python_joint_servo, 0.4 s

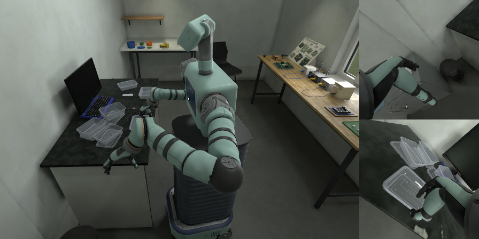R joints -18 31 5 130 47 -86 50, 314 -350 71, -4 7 -100, 98 -21 -6, 18, tips 7 11 102, 16 45 91, 5 37 56. L joints 38 90 -26 133 89 -84 83, 420 301 302, 0 0 -100, -100 0 0, 81, tips 13 10 103, 18 -89 104, 3 -90 105. Torso joints 281. Base. Camera 315 844 881, -16 -80 -57, -98 20 0
right.servo_j([-0.321, 0.535, 0.088, 2.276, 0.812, -1.502, 0.878])
right.gripper.move(0.018)
right.move_thumb(0.007, 0.011, 0.102)
right.move_index(0.016, 0.045, 0.091)
right.move_middle(0.005, 0.037, 0.056)
left.servo_j([0.661, 1.575, -0.456, 2.330, 1.549, -1.464, 1.453])
left.gripper.move(0.081)
left.move_thumb(0.013, 0.010, 0.103)
left.move_index(0.018, -0.089, 0.104)
left.move_middle(0.003, -0.090, 0.105)
torso.move(0.281)
base.move(0.000, 0.000, 0.000)

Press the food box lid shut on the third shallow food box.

right.servo_j([-0.168, 0.629, 0.061, 2.237, 1.098, -1.870, 1.041])
right.move_thumb(0.005, 0.009, 0.102)
left.servo_j([0.660, 1.577, -0.455, 2.331, 1.550, -1.463, 1.454])
left.move_middle(0.003, -0.089, 0.105)
